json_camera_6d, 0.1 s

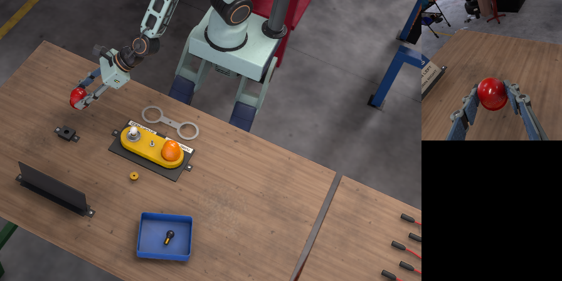R -398 -138 1904, -75 48 45, -21 -82 54, 52. Camera 1646, 10 -56 -82
{"arm": {"position": [-0.398, -0.138, 1.904], "rotation": [-0.628, -0.313, -0.713, -0.205, -0.817, 0.539], "gripper": 0.052}}

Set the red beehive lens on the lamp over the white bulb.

{"arm": {"position": [-0.353, -0.118, 1.895], "rotation": [-0.617, -0.260, -0.743, -0.287, -0.805, 0.519], "gripper": 0.046}}
